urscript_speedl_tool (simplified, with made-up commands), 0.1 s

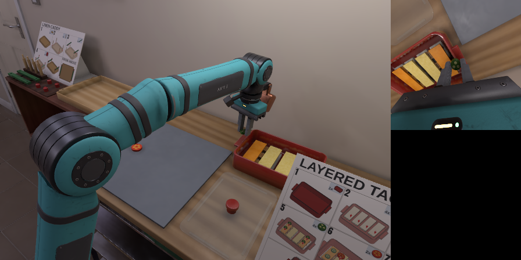R 188 504 735, 0 100 0, -65 0 76, 22. Camera 620, 2 57 82, 100 -3 0

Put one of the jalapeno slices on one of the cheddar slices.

speedl(in_tool([-0.144, -0.255, 0.000, -0.08, 0.03, 0.18]), a=5)
rq_move(209)
